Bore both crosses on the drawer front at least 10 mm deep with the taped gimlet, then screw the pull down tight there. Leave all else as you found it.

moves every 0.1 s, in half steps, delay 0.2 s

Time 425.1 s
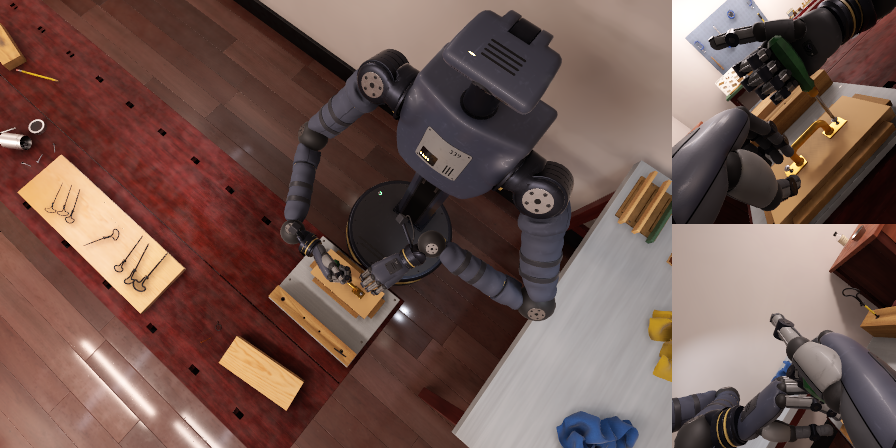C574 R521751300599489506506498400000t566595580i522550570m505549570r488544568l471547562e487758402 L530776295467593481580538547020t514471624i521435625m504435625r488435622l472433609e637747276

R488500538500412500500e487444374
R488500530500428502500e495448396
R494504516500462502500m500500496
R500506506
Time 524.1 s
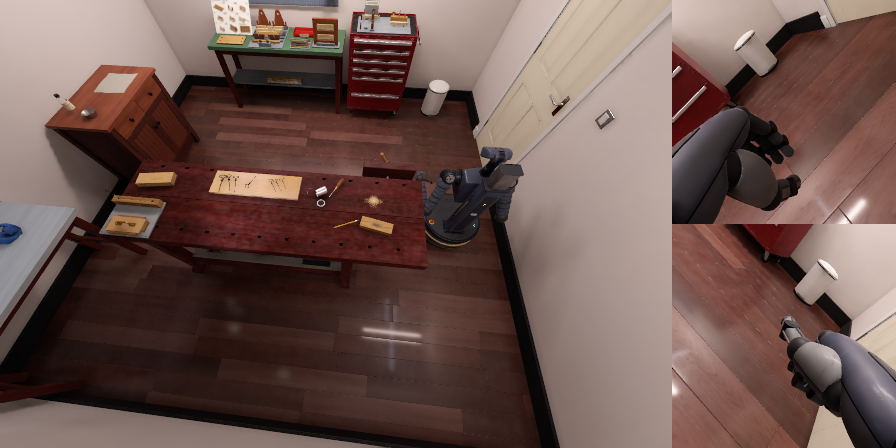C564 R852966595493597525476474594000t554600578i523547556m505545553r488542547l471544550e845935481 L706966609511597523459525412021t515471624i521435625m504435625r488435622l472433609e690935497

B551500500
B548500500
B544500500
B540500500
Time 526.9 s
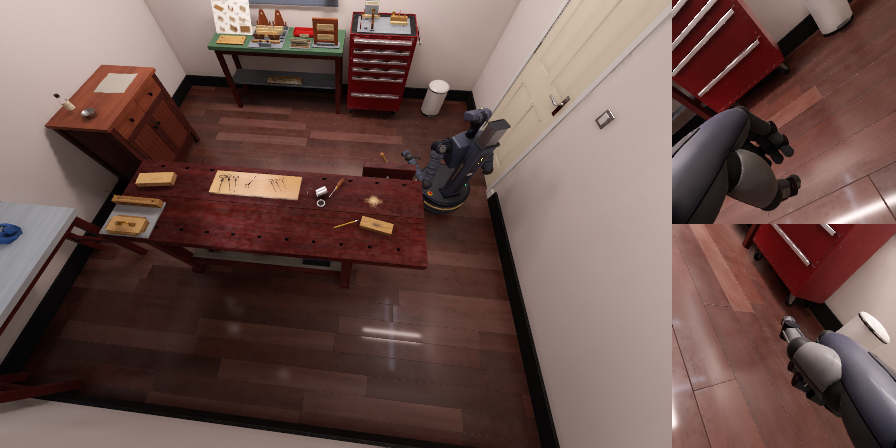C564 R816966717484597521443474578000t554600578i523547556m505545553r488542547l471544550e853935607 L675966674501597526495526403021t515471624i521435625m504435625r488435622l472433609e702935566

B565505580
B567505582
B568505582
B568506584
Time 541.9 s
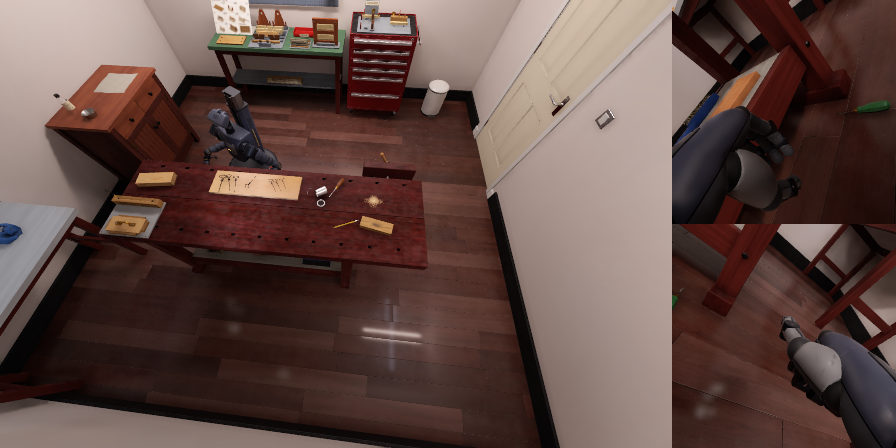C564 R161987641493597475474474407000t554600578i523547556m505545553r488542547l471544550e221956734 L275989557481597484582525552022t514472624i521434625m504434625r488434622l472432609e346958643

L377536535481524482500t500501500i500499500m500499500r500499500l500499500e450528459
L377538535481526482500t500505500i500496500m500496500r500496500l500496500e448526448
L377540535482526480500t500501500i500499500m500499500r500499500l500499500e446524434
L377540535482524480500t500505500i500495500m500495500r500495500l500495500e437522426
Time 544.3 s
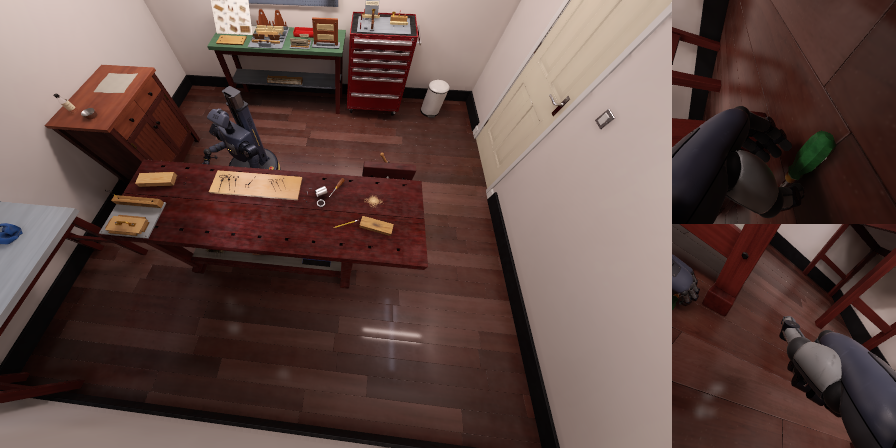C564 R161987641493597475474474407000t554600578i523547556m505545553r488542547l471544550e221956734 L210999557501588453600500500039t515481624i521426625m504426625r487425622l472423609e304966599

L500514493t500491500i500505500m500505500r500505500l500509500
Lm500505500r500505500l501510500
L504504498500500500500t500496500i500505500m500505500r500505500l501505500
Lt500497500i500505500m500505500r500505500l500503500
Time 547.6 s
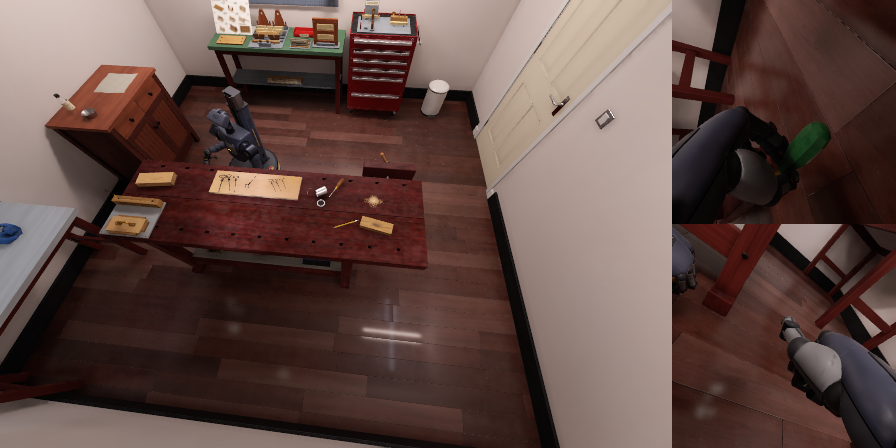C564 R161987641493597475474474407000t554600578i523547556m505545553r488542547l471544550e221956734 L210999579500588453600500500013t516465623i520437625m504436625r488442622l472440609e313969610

L497498501503498499500
L494494501506492499500e490498490
L489490502509486501500e483498489
L486490503514482500500e478498483
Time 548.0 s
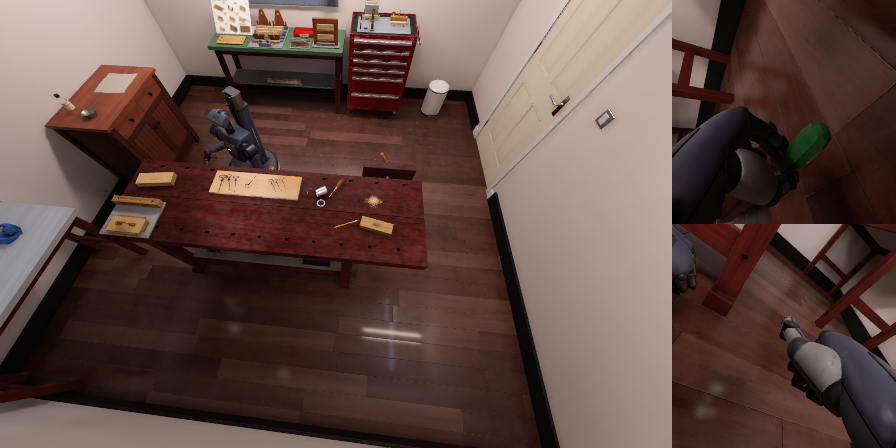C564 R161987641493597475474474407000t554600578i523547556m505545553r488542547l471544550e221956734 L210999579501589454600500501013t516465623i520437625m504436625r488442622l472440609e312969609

L482486502519476501500e471496478
L478482504523470501500e466494475
L475478505528466505500e464492471
L472474505533462508500e466490465
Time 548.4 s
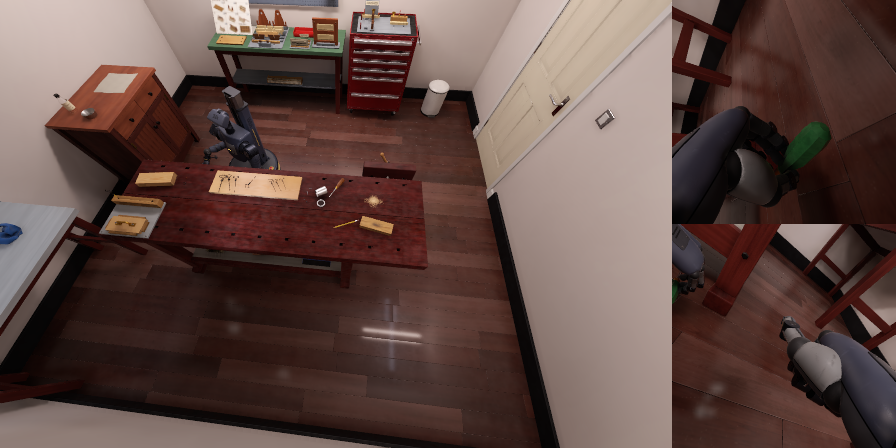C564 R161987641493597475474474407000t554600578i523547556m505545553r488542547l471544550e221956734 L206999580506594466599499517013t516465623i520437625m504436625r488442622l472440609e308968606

L469472506538458511500t498490496i500506498e470486463
L468470505542456517500t498493498i501504499e476486464
L468468505545454523500e486488467
L468468505543452529500m500505498e498490472
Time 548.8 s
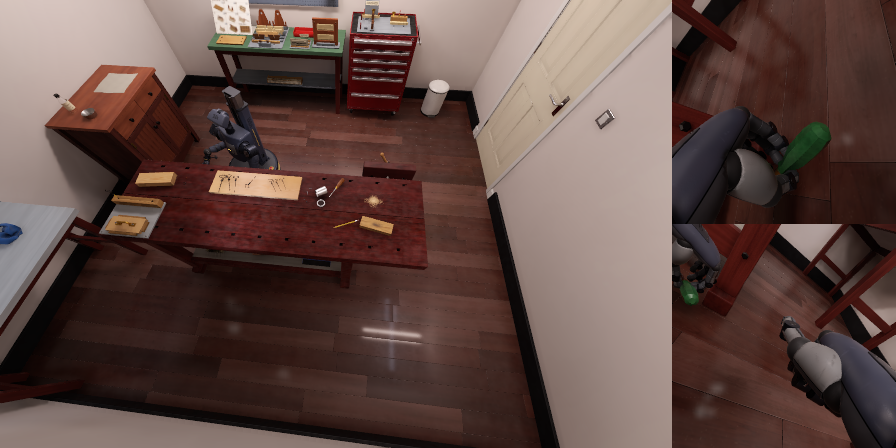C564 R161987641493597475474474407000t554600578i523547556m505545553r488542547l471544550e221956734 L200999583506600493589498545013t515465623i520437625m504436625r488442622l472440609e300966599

L469466506542452534500t500490497m500505499r500501500e507492478
L471466504540452537500e515494486
L473466501536454539500e518498491
L473464504532458539500t500490497i499504499m500506498l500501500e519500496
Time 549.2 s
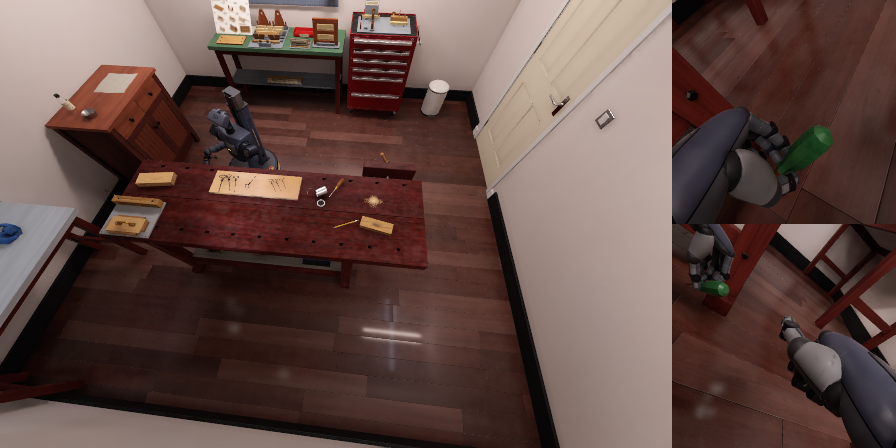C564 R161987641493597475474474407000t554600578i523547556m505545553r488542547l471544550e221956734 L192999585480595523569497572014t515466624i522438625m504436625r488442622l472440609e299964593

L476466503527462538500t500488496i499505498m500507497e516502501
L476466503522466539500t501486495i499506498e514502505
L480470501517468536500m501507497e510504507
L482470502515472532500t501486495e504504508
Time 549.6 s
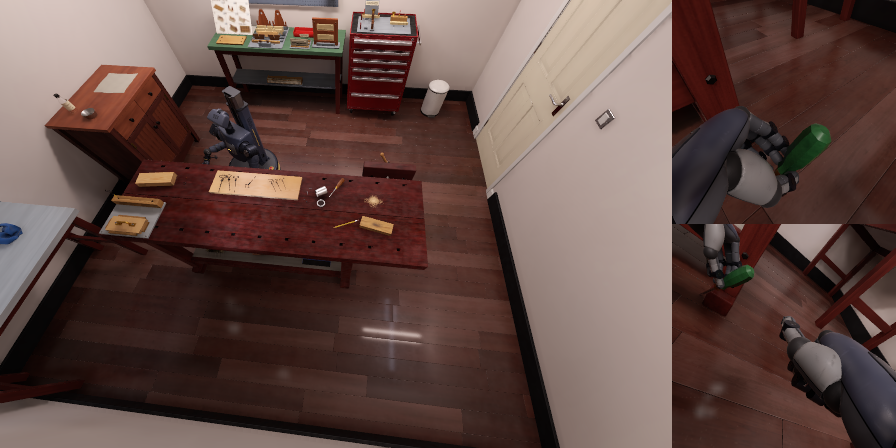C564 R161987641493597475474474407000t554600578i523547556m505545553r488542547l471544550e221956734 L185994586446578531545495589014t515466624i521438625m504437625r488443622l472441609e303963592

L483470503511476530500e500502507
L484470502508478527500e498502506
L486472500508480524500e495502504
L487476501505484521500e493500503
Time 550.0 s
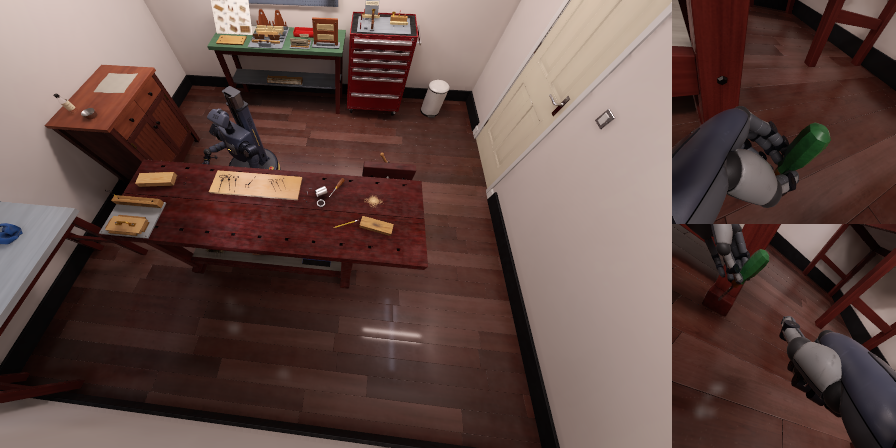C564 R161987641493597475474474407000t554600578i523547556m505545553r488542547l471544550e221956734 L181987586424560525528495596013t515465623i521438625m504436625r488443622l472441609e304964593

L489476502505486518500e493500500
L491480499504488515500e494500498
L493484500501492513500e495498497
L496488499500494507500e497498498
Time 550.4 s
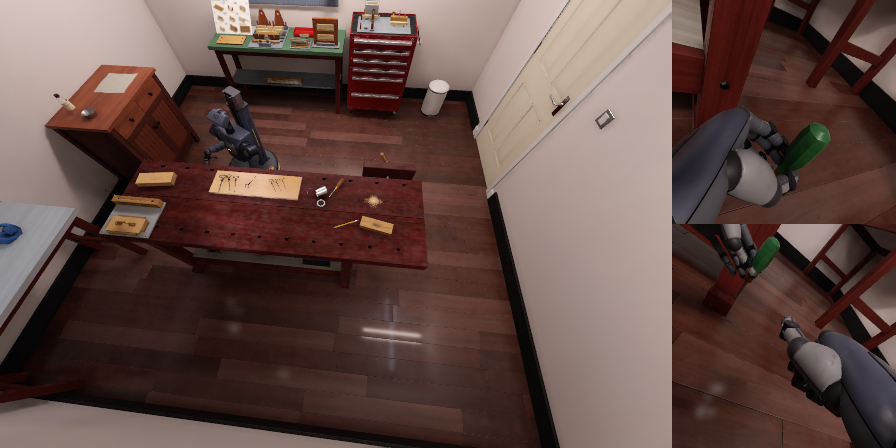C564 R161987641493597475474474407000t554600578i523547556m505545553r488542547l471544550e221956734 L178981586414547518517495598013t515465623i521438625m504436625r488443622l472441609e303964593

L497494501499498504500e498500499
L499498502501500503500
hold
hold
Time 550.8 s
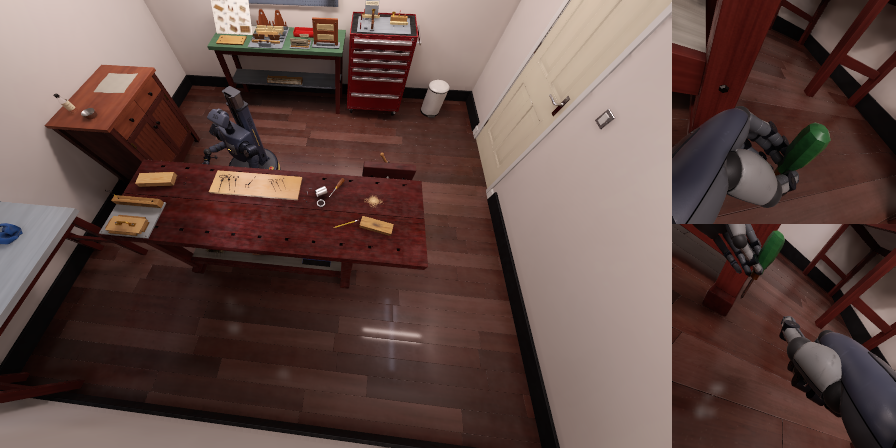C564 R161987641493597475474474407000t554600578i523547556m505545553r488542547l471544550e221956734 L176979586411542515514496599013t515465623i521438625m504436625r488443622l472441609e302964593

R500498500 L501498498
R500494500e500494500 L501494498e499494497
R500488500e500486500 L500488500e498486499
R500482500e500480500 L499480502e499480502
R500476500e500474500 L500474500e499474502
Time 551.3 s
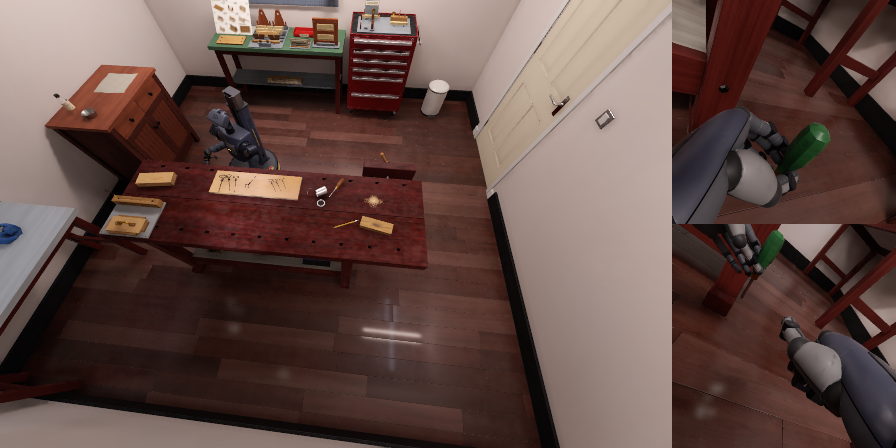C564 R161986641493597475474474407000t554600578i523547556m505545553r488542547l471544550e221956734 L177979586411542515514495599013t515465623i521438625m504436625r488443622l472441609e302964593

R500468500e500468500 L500470500e500468500
R500462500e500462500 L500464500e500462500
R500458500e500460500 L500458500e500458500
R500452500e500458500 L500450500e499458497
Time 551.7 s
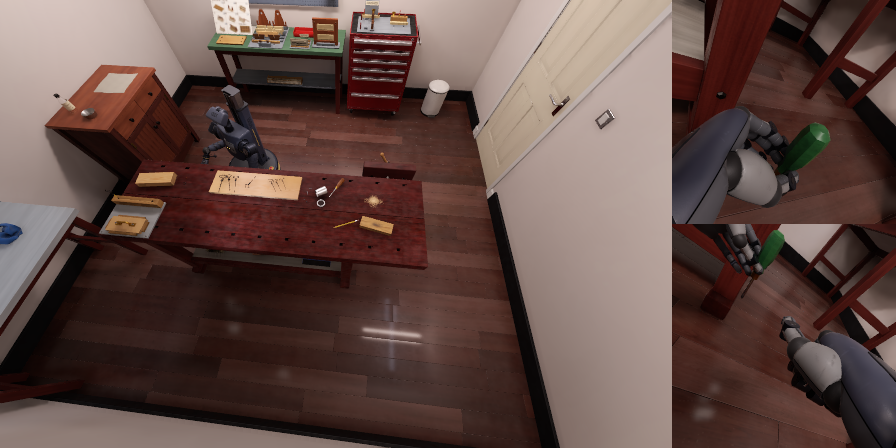C564 R161981641493597475474474407000t554600578i523547556m505545553r488542547l471544550e221950734 L176973586411542515514495599013t515465623i521438625m504436625r488443622l472441609e302958593

R500448500e497458501 L500448500t502486496m500508497e499458497
R500452500e497458501 L500452500e498458499
R500456500e500458500 L501454498e500458500
R500458500e500458500 L500458500e500458500
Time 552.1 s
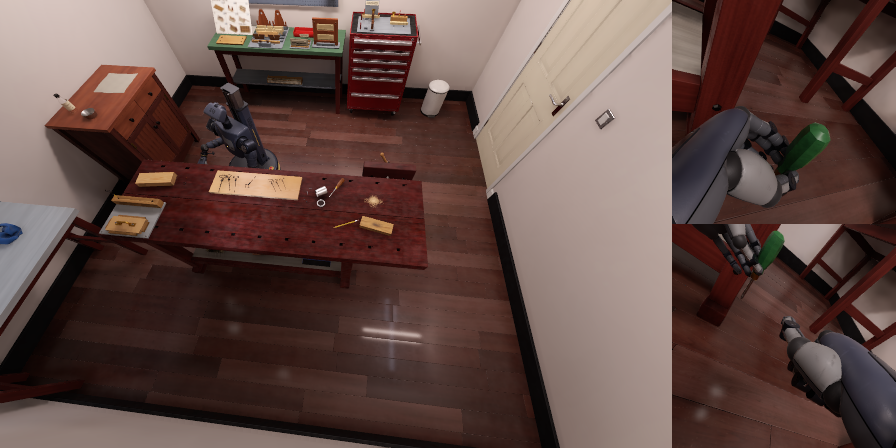C564 R161971641493597475474474407000t554600578i523547556m505545553r488542547l471544550e221941734 L176963586411542515514495599013t515465623i521437625m504436625r488443622l472441609e302949593

R500460500e500458500 L502460501e500458500
R500460500e500458500 L500458500e500458500
R500458500e500458500 L500456500e500458500
R500460500e500458500 L500460500e499458502
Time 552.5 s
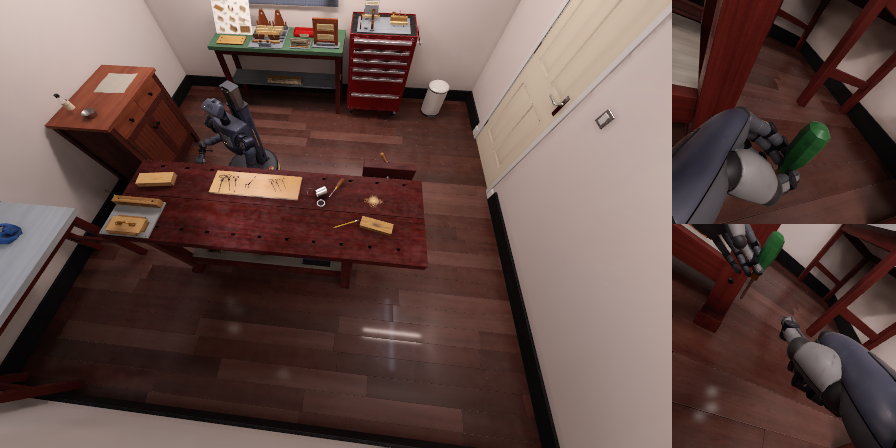C564 R161961641493597475474474407000t554600578i523547556m505545553r488542547l471544550e221932734 L177954586411542515514495599013t516465624i521437625m504437625r488443622l472441609e302940592

R500458500e500458500 L500458500e500458500
R500460500e500458500 L500460500e500458500
R500458500e500458500 L500456500t500486495e500458500
R500458500e500458500 L500458500e500458500
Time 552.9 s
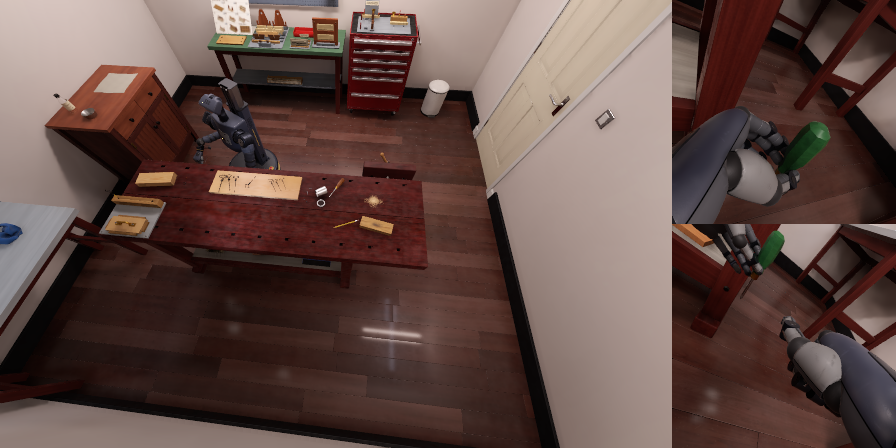C564 R161952641493597475474474407000t554600578i523547556m505545553r488542547l471544550e221923734 L177945586411542515514495599013t516465624i521437625m504437625r488443622l472441609e302931593

R500456500e500458500 L500456500e500458500
R500456500e500458500 L500458500e500458500
R500458500e500458500 L500458500e500458500
R500460500e500458500 L500460500e500458500
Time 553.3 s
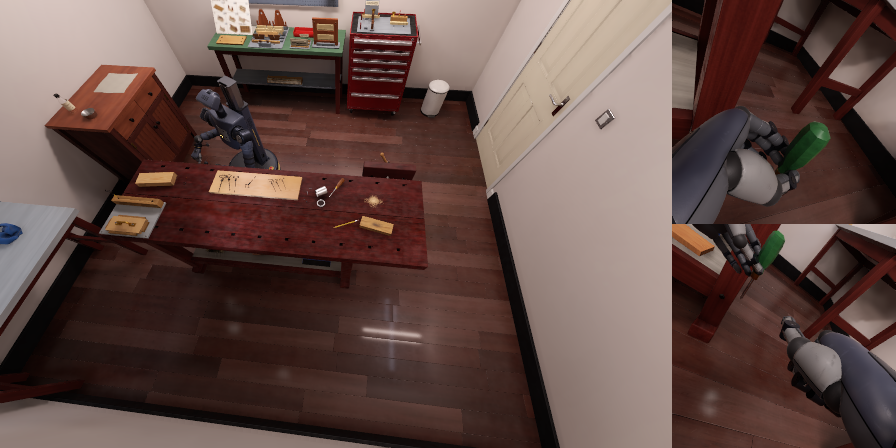C564 R161943641493597475474474407000t554600578i523547556m505545553r488542547l471544550e221914734 L176935586411542515514495599013t516465624i521437625m504437625r488443622l472441609e302922593

R500458500e500458500 L500456500e500458500
R502458501e500458500 L500456500e500458500
R500460500e500458500 L502458501e500458500
R500458500e500458500 L502458501e500458500
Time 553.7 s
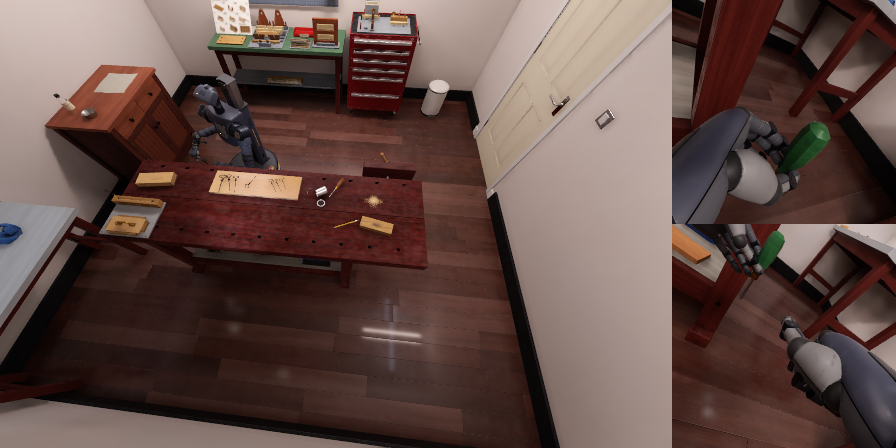C564 R161934641493597475474474407000t554600578i523547556m505545553r488542547l471544550e221905734 L176926586411542515514495599013t516465624i521437625m504437625r488443622l472441609e302912593

R500458500e500458500 L500458500e500458500
R500456500e500458500 L500458500e499458502
R500458500e500458500 L500458500e499458502
R500458500e500458500 L500458500e500458500
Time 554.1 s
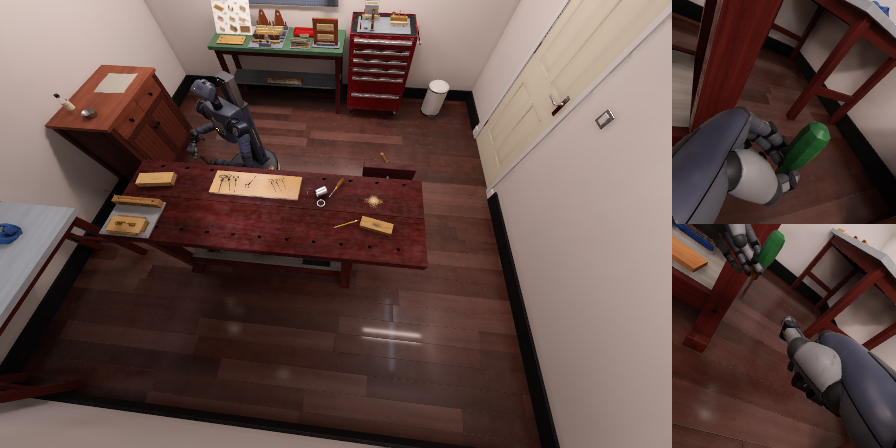C564 R161925641493597475474474407000t554600578i523547556m505545553r488542547l471544550e221896734 L177917586411542515514495599013t516465624i521437625m504437625r488443622l472441609e302903592

R500458500e500458500 L500458500e498458499
R500456500e500458500 L500456500e498458499
R500458500e500458500 L500458500e500458500
R500460500e500458500 L501458498e500458500
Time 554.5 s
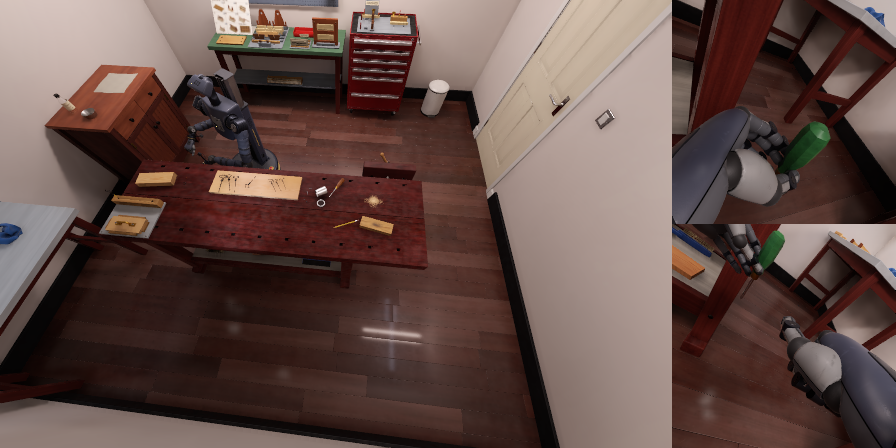C564 R161916641493597475474474407000t554600578i523547556m505545553r488542547l471544550e221887734 L176908586411542515514495599013t516465624i521437625m504437625r488443622l472441609e302894593

R500460500e501458498 L500460500e500458500
R500458500e501458498 L500460500e500458500
R500456500e500458500 L500456500e500458500
R500458500e500458500 L500456500t499486495i500506499m500508497e500458500
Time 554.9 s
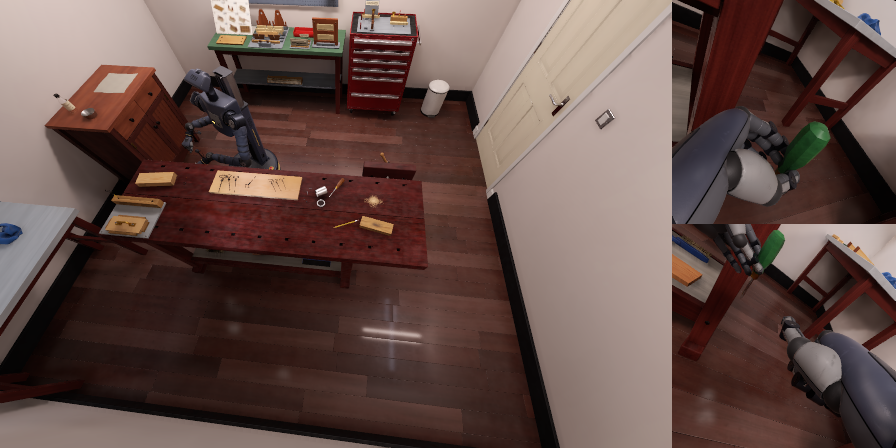C564 R161907641493597475474474407000t554600578i523547556m505545553r488542547l471544550e221878734 L177899586411542515514495599013t516465624i521437625m504437625r488443622l472441609e302885592

R502458501e500458500 L500458500e500458500
R502458501e500458500 L500458500e500458500
R500458500e500458500 L500458500e500458500
R500464500e501458498 L500462500e499458502
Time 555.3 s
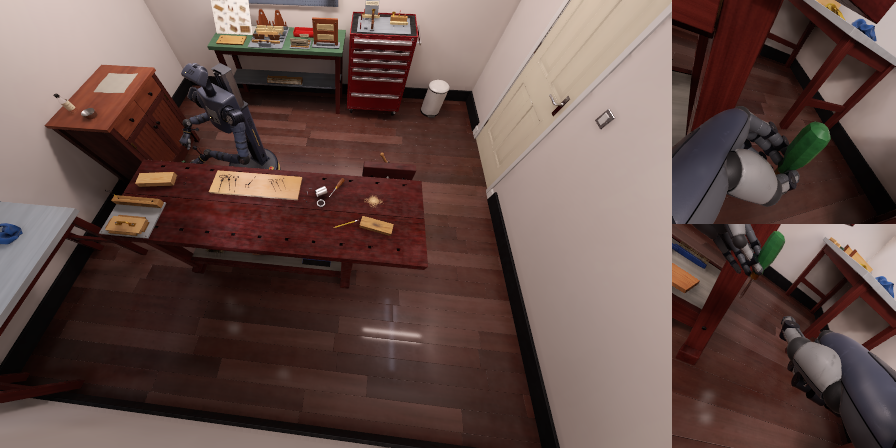C564 R161898641493597475474474407000t554600578i523547556m505545553r488542547l471544550e221868734 L176890586411542515514495599013t515465624i521437625m503436625r488443622l472441609e302876592

R500470500e503458499 L502468501e501460503
R500476500e503466499 L502476501e501466503
R501480498e501478498 L500482500e499478502
R501488498e500490500 L500490500e500490500
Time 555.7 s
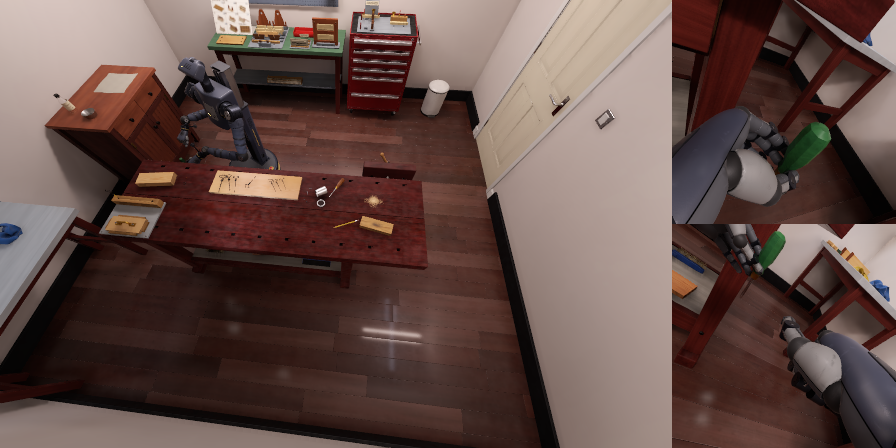C564 R161890641493597475474474407000t554600578i523547556m505545553r488542547l471544550e221859734 L176882586411542515514495599013t515465624i521437626m503436625r488443622l472441609e302867593

R500494500 L500494500
hold
hold
hold
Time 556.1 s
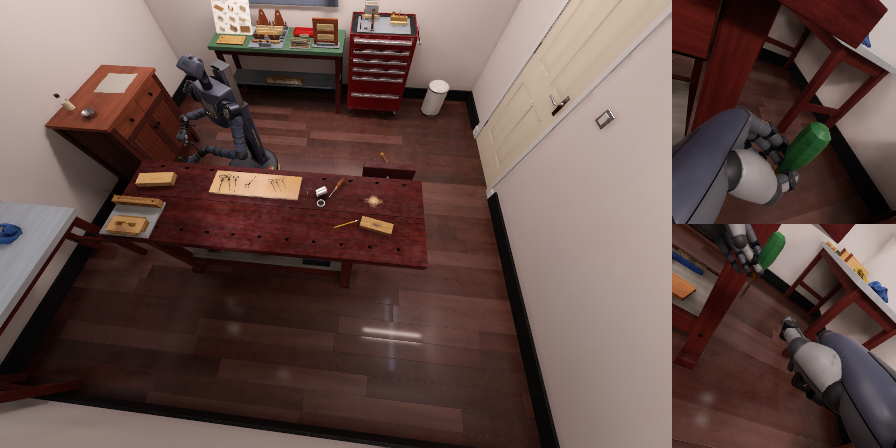C564 R161887641493597475474474407000t554600578i523547556m505545553r488542547l471544550e221856734 L176879586411542515514495599013t515465624i521437626m503436625r488443622l472441609e302864593

R500494500 L501496498
R500486500e500486500 L500486500e500486500
R500472500e501470498 L500472500e499470502
R500458500e501460498 L500458500e499458502
R500450500e497458501 L502448501e498456499
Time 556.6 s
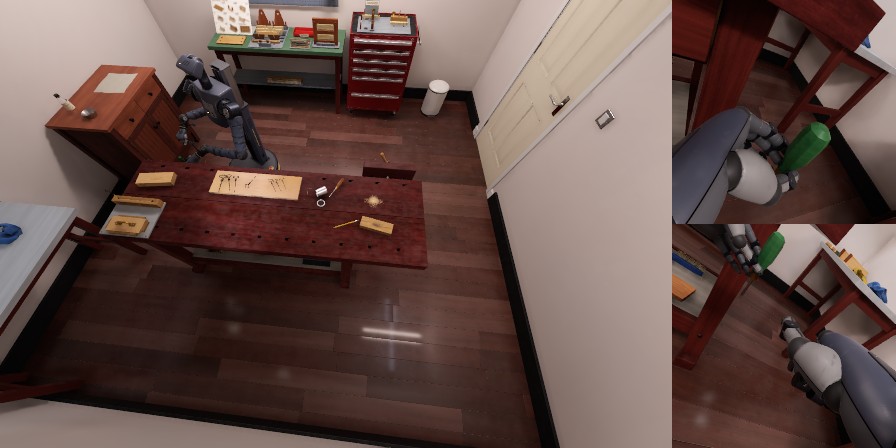C564 R161885641493597475474474407000t554600578i523547556m505545553r488542547l471544550e221855734 L176877586411542515514495599013t515465624i521437626m503436625r488443622l472441609e302863593

R500446500e496458502 L500446500e499456497
R500452500e499458502 L500452500e498458499
R500458500e500458500 L500458500e500458500
R500462500e500458500 L500460500e500458500
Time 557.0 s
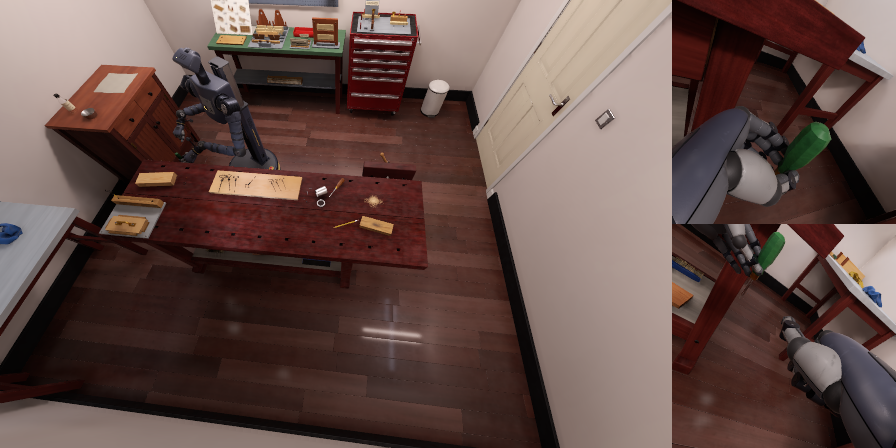C564 R161874641493597475474474407000t554600578i523547556m505545553r488542547l471544550e221846734 L176866586411542515514495599013t515465624i521437626m503436625r488443622l472441609e302854593

R500458500e500458500 L500458500e500458500
R502458501e500458500 L500458500e500458500
R500458500e500458500 L500458500e500458500
R500458500e500458500 L500456500e500458500
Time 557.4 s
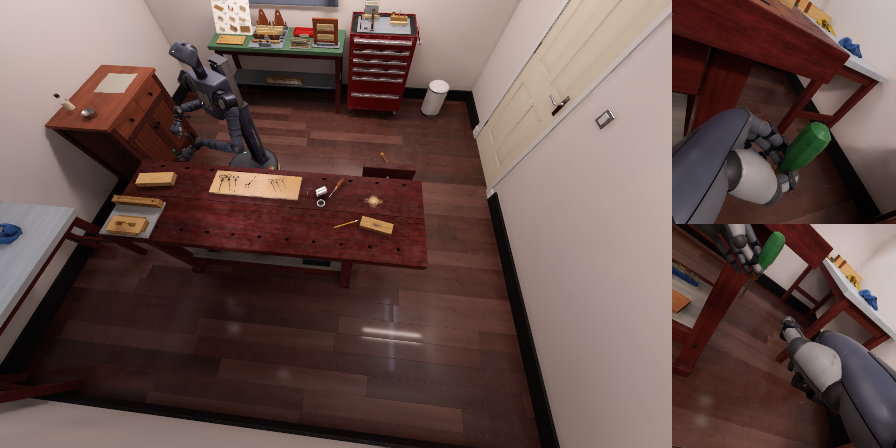C564 R161865641493597475474474407000t554600578i523547556m505545553r488542547l471544550e221837734 L176857586411542515514495599013t515465624i521437626m503436625r488443622l472441609e302845593

R500458500e500458500 L500456500e500458500
R500464500e503458499 L502464501e501460503
R500478500e504466498 L502478501e501466503
hold
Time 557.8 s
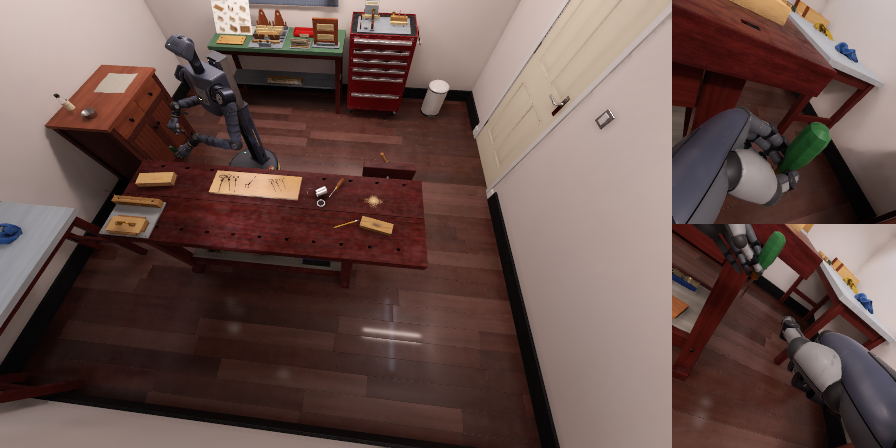C564 R161856641493597475474474407000t554600578i523547556m505545553r488542547l471544550e221828734 L176848586411542515514495599013t515465624i521437626m503436625r488443622l472441609e302836593

hold
hold
hold
L501472498500496500500
